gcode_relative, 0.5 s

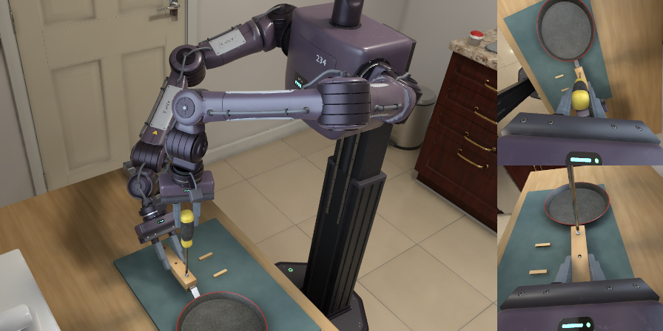R 564 91 55, -8 73 -68, 99 10 0, 30. L 559 154 247, 0 0 -100, 95 -31 0, 29. Base. Camera 925 927 1042, -45 -67 -60, -86 51 7

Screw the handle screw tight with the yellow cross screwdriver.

T1 G91 G1 X0.0 Y0.0 Z0.0 A0.0 B0.0 C0.0 S0.0
T2 G91 G1 X-2.5 Y-0.4 Z0.2 A0.1 B0.1 C62.5 S0.5
